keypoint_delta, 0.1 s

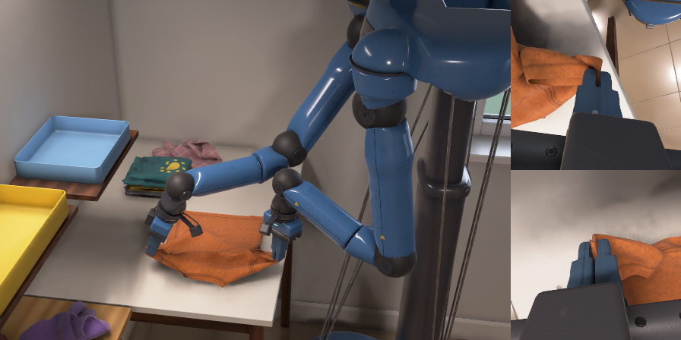R -271 1162 1538, -39 92 6, 20 2 98, 6. L 65 1158 1510, -8 100 2, 72 7 -69, 3. Base. Camera 1232, 0 51 86, 100 0 0

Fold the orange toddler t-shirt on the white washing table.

R496494505495498496497499504 L510494500503501497496500503
